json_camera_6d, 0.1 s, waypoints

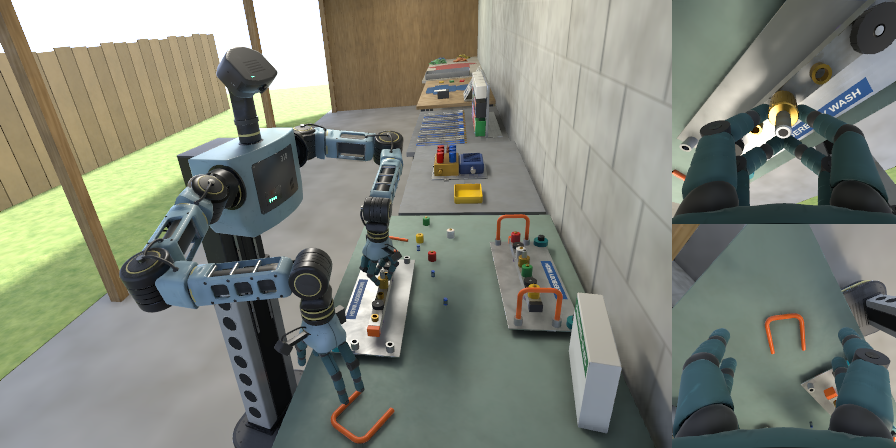R -13 279 795, 13 89 43, -63 -26 73, 112, tips 18 -65 131, 19 65 131, -19 65 131, -19 -65 131. L 124 152 1227, 6 86 50, -84 32 -44, 22, tips 18 18 130, 19 -20 131, -19 -5 126, -19 6 126. Base. Camera 1607, -12 -90 -43
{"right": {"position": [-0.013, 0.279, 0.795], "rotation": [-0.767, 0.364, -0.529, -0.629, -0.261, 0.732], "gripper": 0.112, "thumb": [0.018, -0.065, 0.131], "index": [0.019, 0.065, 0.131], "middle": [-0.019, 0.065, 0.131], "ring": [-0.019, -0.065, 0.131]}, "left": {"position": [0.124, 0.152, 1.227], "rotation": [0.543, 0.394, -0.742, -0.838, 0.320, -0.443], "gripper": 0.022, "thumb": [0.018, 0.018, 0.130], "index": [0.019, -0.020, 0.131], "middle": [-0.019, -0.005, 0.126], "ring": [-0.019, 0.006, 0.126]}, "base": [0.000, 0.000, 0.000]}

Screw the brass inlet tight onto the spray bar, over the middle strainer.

{"right": {"position": [-0.013, 0.279, 0.796], "rotation": [-0.763, 0.363, -0.534, -0.633, -0.258, 0.730], "gripper": 0.112, "thumb": [0.019, -0.064, 0.131], "index": [0.019, 0.064, 0.131], "middle": [-0.019, 0.065, 0.131], "ring": [-0.019, -0.065, 0.131]}, "left": {"position": [0.138, 0.148, 1.227], "rotation": [-0.211, 0.536, -0.817, -0.967, 0.007, 0.254], "gripper": 0.008, "thumb": [0.018, -0.001, 0.122], "index": [0.019, 0.009, 0.116], "middle": [-0.019, 0.007, 0.119], "ring": [-0.019, -0.007, 0.119]}, "base": [0.000, 0.000, 0.000]}
